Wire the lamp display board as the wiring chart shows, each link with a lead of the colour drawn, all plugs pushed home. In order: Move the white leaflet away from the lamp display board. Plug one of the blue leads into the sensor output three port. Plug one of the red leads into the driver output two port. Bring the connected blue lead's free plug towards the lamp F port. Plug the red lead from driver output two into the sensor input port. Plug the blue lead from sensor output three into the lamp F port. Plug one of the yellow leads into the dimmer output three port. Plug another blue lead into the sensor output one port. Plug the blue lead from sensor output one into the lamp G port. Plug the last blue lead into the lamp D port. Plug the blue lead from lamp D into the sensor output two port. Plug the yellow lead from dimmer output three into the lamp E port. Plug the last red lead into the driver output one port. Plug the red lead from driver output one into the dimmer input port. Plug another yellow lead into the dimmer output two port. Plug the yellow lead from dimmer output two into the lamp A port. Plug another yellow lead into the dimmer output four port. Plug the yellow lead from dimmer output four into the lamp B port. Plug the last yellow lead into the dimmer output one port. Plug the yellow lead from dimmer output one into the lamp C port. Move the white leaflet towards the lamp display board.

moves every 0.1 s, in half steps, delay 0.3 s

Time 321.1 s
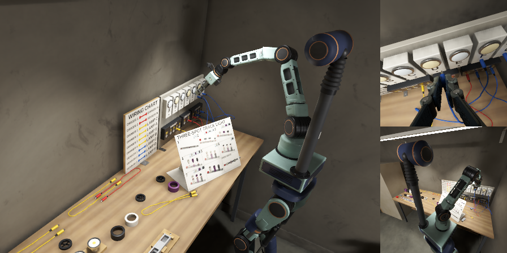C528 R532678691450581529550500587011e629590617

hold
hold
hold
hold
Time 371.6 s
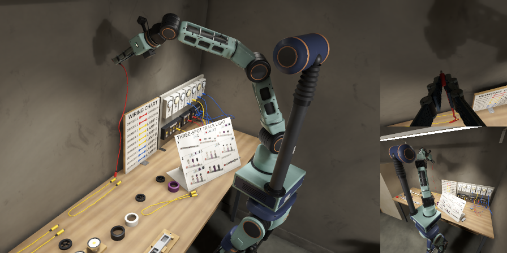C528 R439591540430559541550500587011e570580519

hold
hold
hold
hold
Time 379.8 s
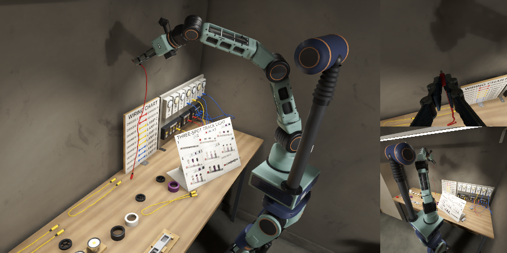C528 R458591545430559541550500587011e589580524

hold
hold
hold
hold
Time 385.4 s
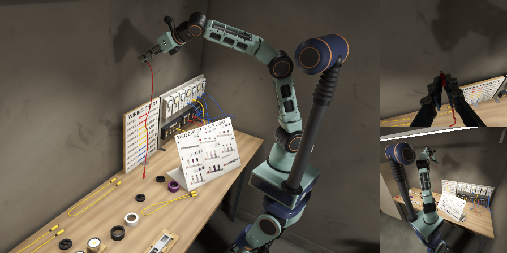C528 R463591560431561540550500587011e595577530

R535516584497500495500
R540522591497500495500
R540524597497502495500
R542530600499502494500
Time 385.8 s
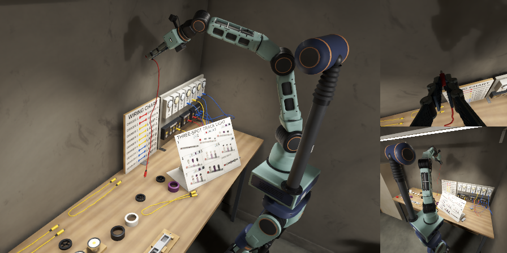C528 R470594576433564538550500587011e600575536

R543532596497500495500
R545538596497500495500
R545542594497500495500
R546548592497500493500
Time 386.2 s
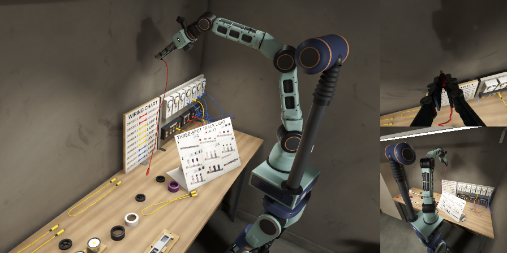C528 R478599594435566538550500587011e603575539

R546552592
R546554590499502496500
R548558589497502493500
R548558589497500493500
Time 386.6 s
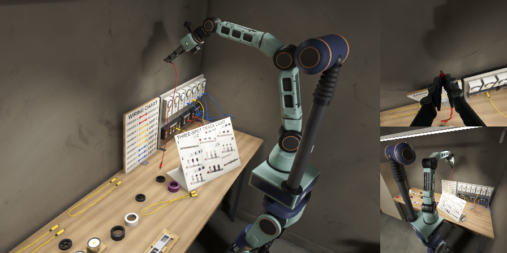C528 R488608615438570535550500587011e605574544

R548560589497500495500
R547558586499500496500
R549560587499500496500
R548562589497502495500
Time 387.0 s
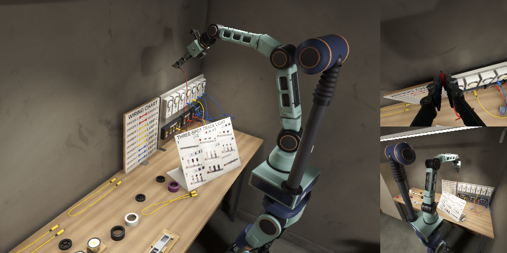C528 R499622636441573534550500587011e603576552

R551566593497502495500e478524551
R555572588499500496500
R556580572499500496500
R562592548
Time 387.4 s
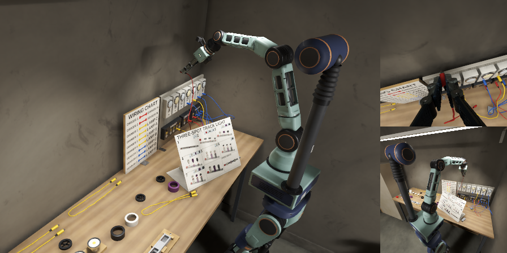C528 R509633653443575533550500587011e601579560

R562600526
R562604508500500498500
R564610498
R560608497
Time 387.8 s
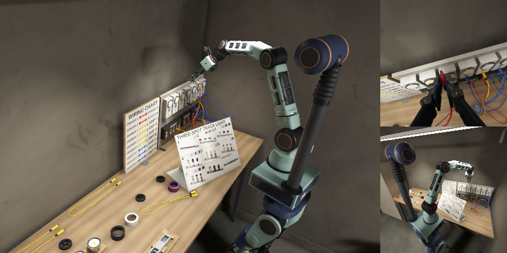C528 R521651669445577531550500587011e600583570

R558612497
R536610505
R508608512e491536557
R476598520e475546558
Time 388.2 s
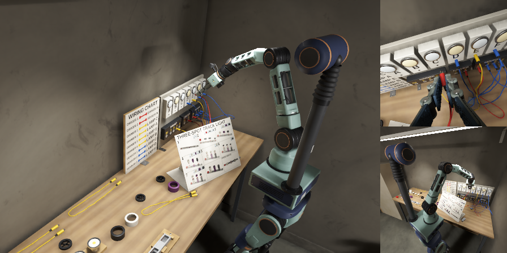C528 R534675669446578532550500587011e605583574

R457588524e466554559
R449576523e466554551
R446566514e470550541
R453550503e475538526
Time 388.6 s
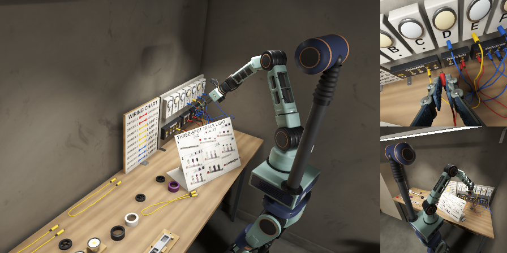C528 R537698672446578531550500587011e603591586

R462532495e483524513
R479514494e491510506
Re498502502
hold
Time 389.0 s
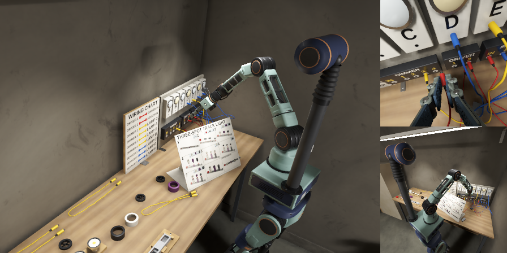C528 R525714675446578531550500587011e596602595

hold
hold
hold
R498500498
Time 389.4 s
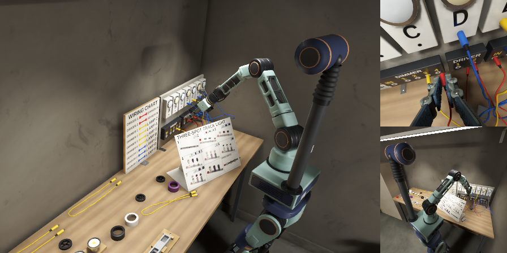C528 R524715675446578532550499587011e596603596

hold
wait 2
R504518513500502502500
R509540526
R513558537500504500500
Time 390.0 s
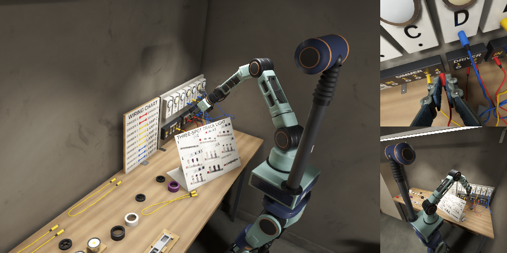C528 R523715674446578532550499587011e595603595

R514562541
R510556534500504500500
R509546530
R500530522
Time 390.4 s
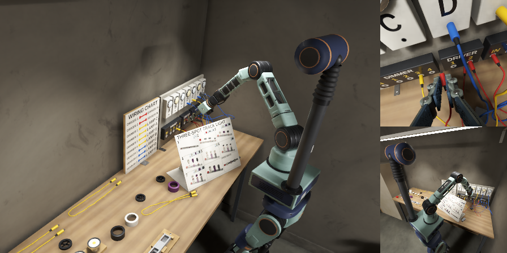C528 R525722679446578532552500586011e596609601

R491516515502502500500
R490506508
hold
hold
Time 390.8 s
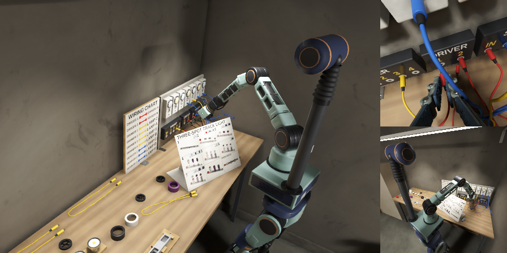C528 R526733686447578533553500585011e596619608

hold
hold
R498498502
R495498503
R493498505
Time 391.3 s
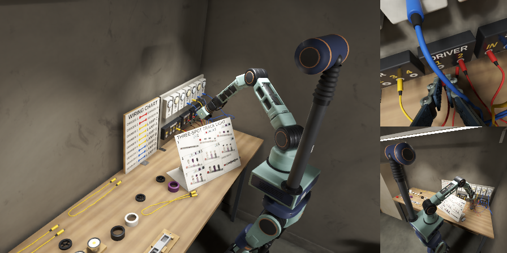C528 R525733687447578534554500584011e595619608

R493500505
R493500505
R493500505
R493500505
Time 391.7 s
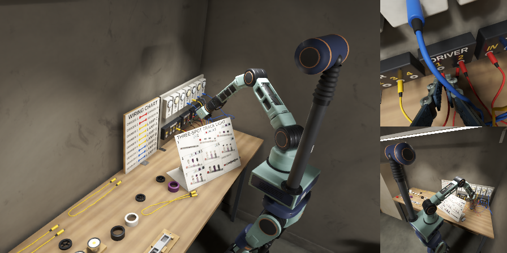C528 R524733687447578534554500584011e594620608

R493500505
R491500504
R491500506
R491500504500500500500
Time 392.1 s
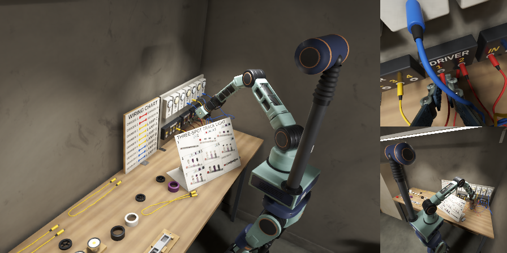C528 R523733688447578534553500585011e592621607

hold
hold
R491500506
R486498510502502502500
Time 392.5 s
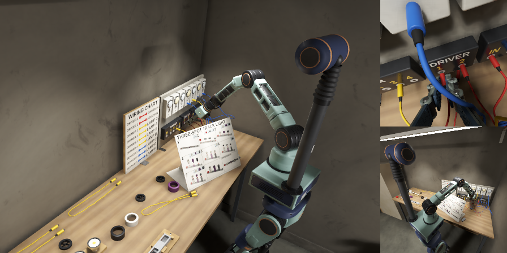C528 R523733689448578533553500585011e591621607

R481498513
R477498514
R477498516
R479494514
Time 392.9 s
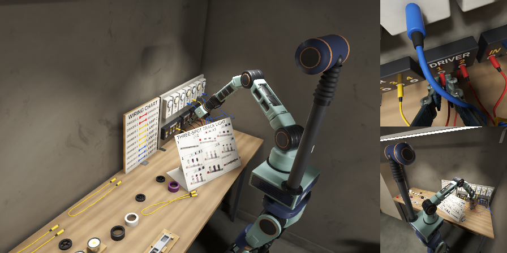C528 R522733689448579533554500584011e590621607

hold
hold
R486498510
R491500504503502505514
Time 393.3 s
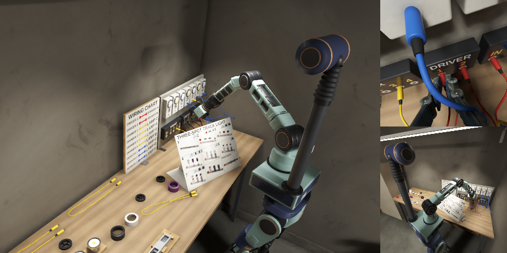C528 R521733689448579533554500584011e588623606

R493500505
hold
hold
R500498498
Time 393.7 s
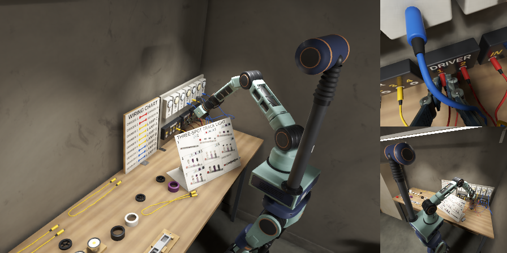C528 R520733690448578533554500584015e589622606

R512482492
R525462484e515458485
R534452480
R535450478
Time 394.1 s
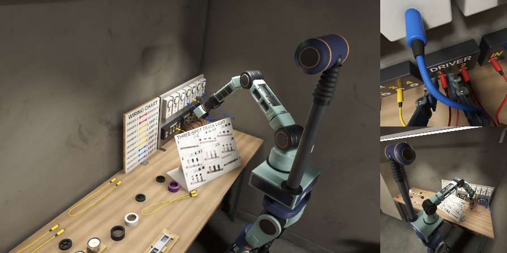C528 R520733690447578534554500584025e590622607

R541442475
R548430471
R556418464
R560412461
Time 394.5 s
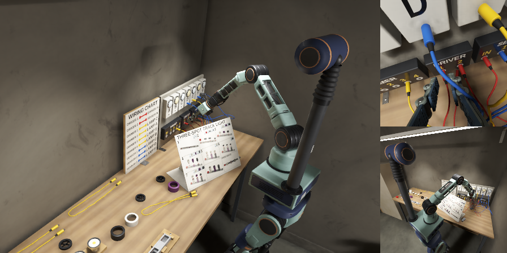C528 R528722685447578534555500584025e597608601

R565412455495500493500
R560428452490504486500
R537470456482510476500
R517512465474514467500
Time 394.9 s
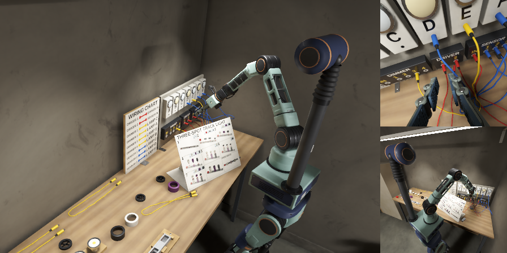C528 R538706678447577535555500584025e604596593

R506532471469516459500
R506534471469516459500
R507528473474516465500
R506526479477514471500
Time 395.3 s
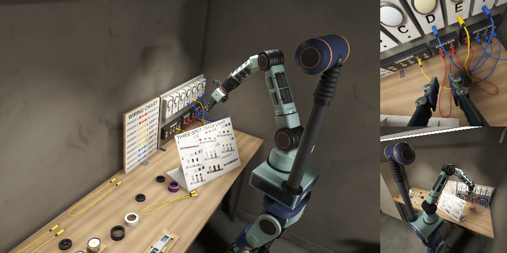C528 R547698669461588528560501580025e598589580

R503520482482510478500
R503514486487506483500
R501506492493504493500
R500502498498502498500
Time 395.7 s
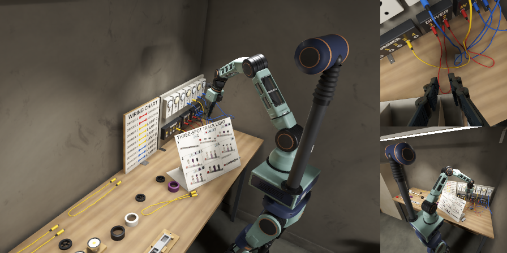C528 R548704663487598511569501573025e583598580

Re492506499
hold
hold
R502474500
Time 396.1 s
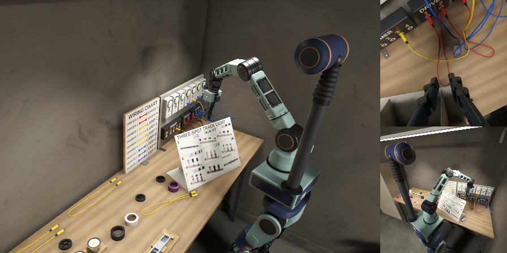C528 R548706661495600505571500570025e579602581

R504454499500502500500
R509454496500516500500
R511474494498530500500
R515494495496538497500
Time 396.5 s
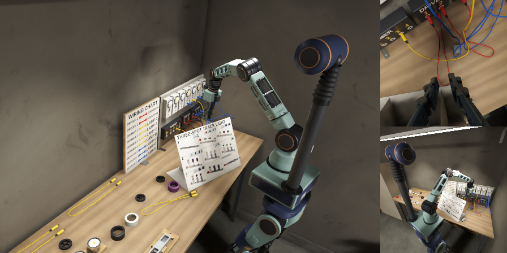C528 R549705661495600505571500570025e579601581

R515518495496540497500
R508560500498526500500
R501598504500510500500
R499616506
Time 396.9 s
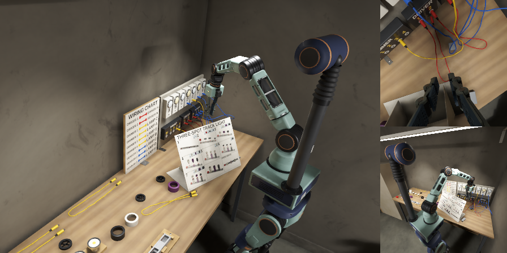C528 R551698660496600505583500555025e579599578

R497616504e472552529
R497598504
R497584504
R497562504
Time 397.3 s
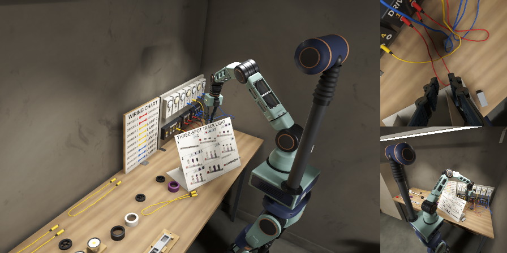C528 R552719661497600504589500545025e574609584

R500544502
R500522502
R500506502
R500500500
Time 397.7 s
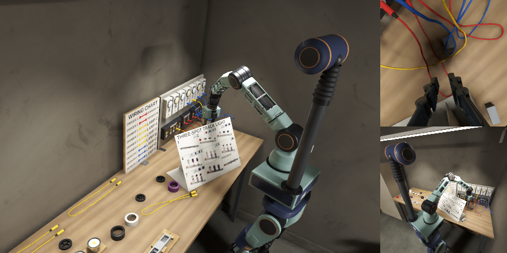C528 R551736661497600505589500545025e571617588

hold
R500504500
R500524500
R500546502
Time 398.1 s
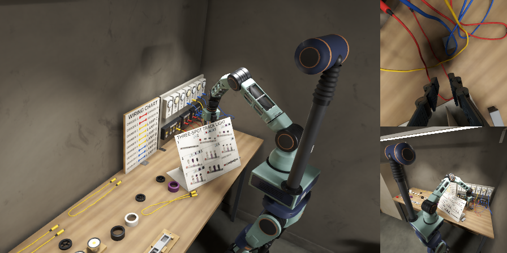C528 R551738662497600505589500545025e571617589

R500560502
R498562502
R500550502
R500536500
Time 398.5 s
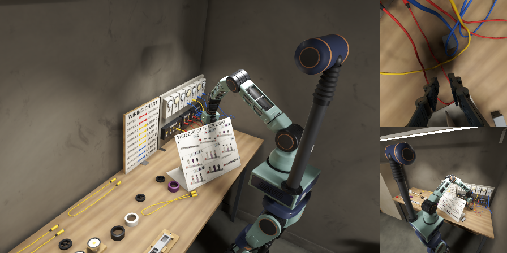C528 R551745662497600505589500545025e570620590

R500522500
R500516500500500500475
hold
hold
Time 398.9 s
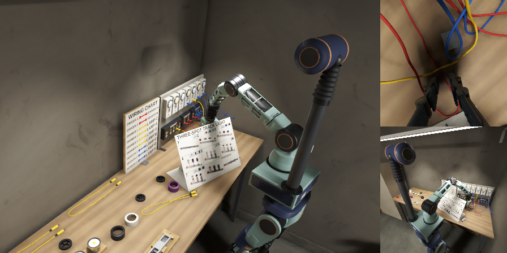C528 R551755662497600505589500545025e569627594

hold
R496506497
hold
R498502498500504500500
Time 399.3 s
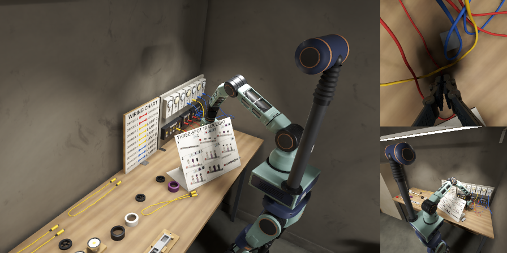C528 R551755663498600505589500545003e569628594

R505488495500516500500
R515468495500530500500
R527448497500540500500e498466477
R535440499500548500500e499462473
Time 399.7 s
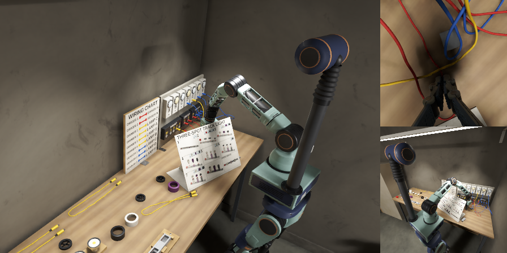C528 R551755662498600505590500543003e569628594

R536440501500550500500e501464476
R540440504498552500500e502468478
R540438506498552500500
R542434506498550498500
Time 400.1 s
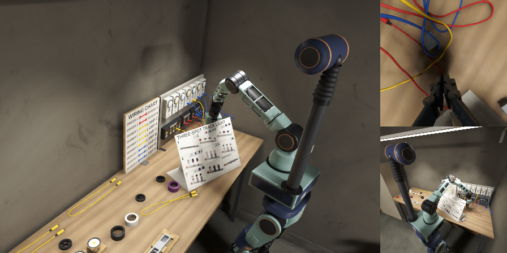C528 R557745661499600506599501513003e569621590

R539428507498548498500
R541422510500548500500
R541422512500546500500
R538420513498546500500
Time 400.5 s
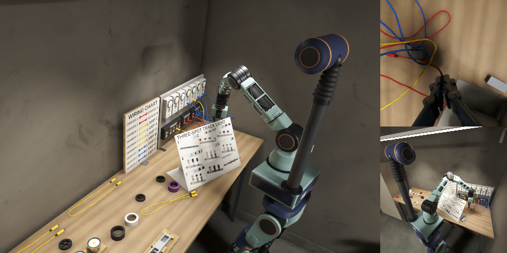C528 R566730662501600505597501475003e570614585

R536420513498544498500
R531426510500544498500
R505454495500542500500
R475492479498536500500e476508477
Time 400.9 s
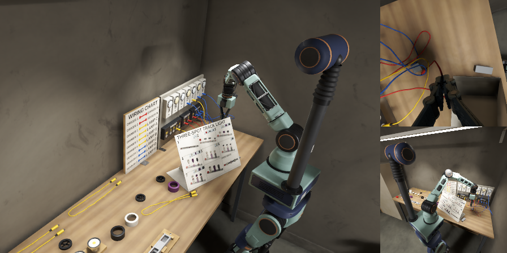C528 R575713665502600505582501443003e573607582

R453526467498524498500
R442546462500514498500
R440556460500510500500
R442558462500508500500
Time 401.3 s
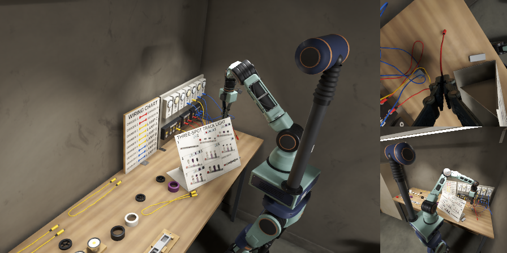C528 R572707662503600503561500421003e570606577

R442562464500506500500
R445562467
R448566466
R449564470
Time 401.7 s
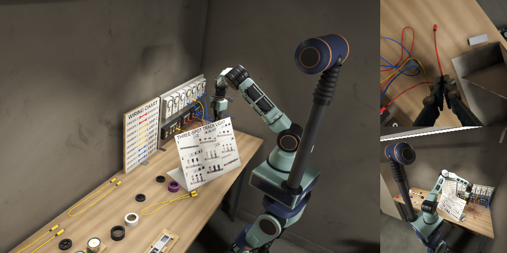C528 R561718655504600503557500418003e565610573

R447568469e470540486
R451566470e470542486
R456562473
R462560472
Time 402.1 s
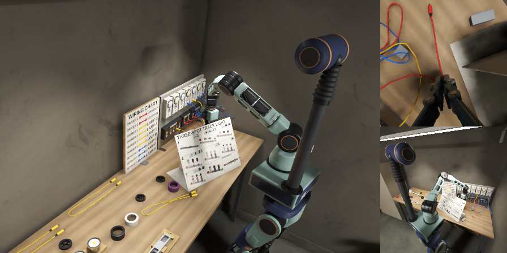C528 R548734647504600503556500417003e556620570

R468560476
R470556476
R477544481
R485534485500502500522
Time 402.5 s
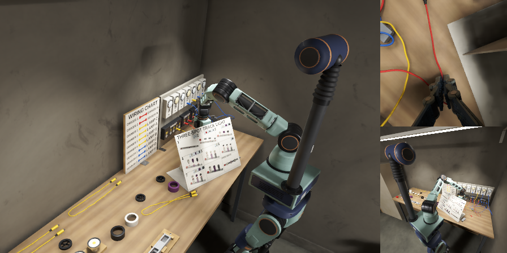C528 R540746642504600503556500417003e552626568

R491518492
R498506498500500502500
hold
hold
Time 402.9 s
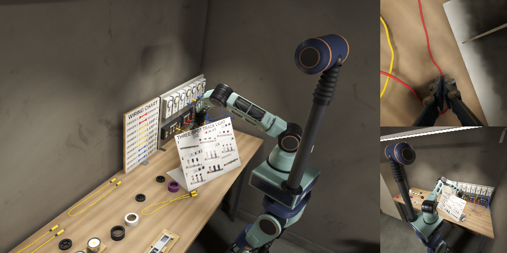C528 R535755638505600503555500417009e549633567

R500502500
R500498500
R500478500
R500454500
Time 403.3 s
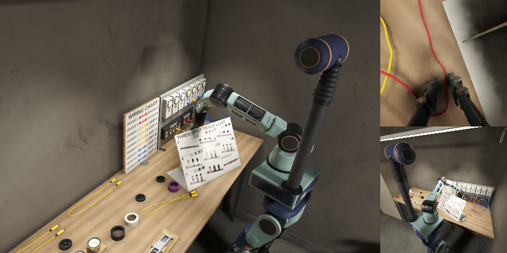C528 R535755638503600503555501417025e550632567

R498428500e506462477
R498412500
R496400497
R498396498
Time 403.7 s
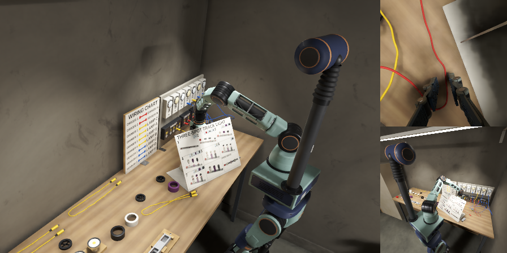C528 R535746638503600503555501417025e551627565

R498406498
R498422498
R496442499
R496456499
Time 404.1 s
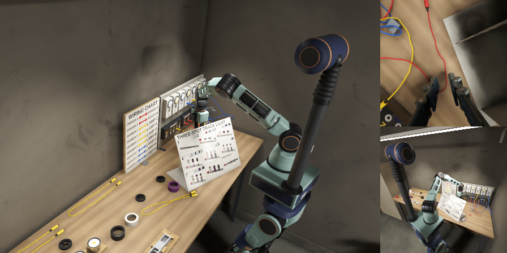C528 R535724637503600503555501417025e555615560

R500478500
R500494500
hold
hold
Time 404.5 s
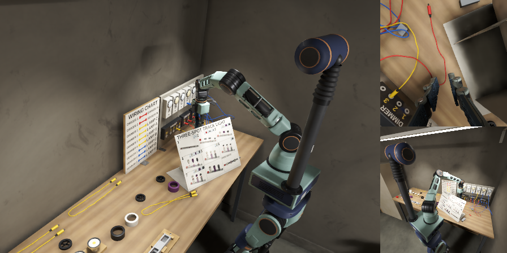C528 R534714637503600503555501417025e557611558

R507480497
R516456493500502502500e513476484
R523434486497504504500
R526422483498504502500
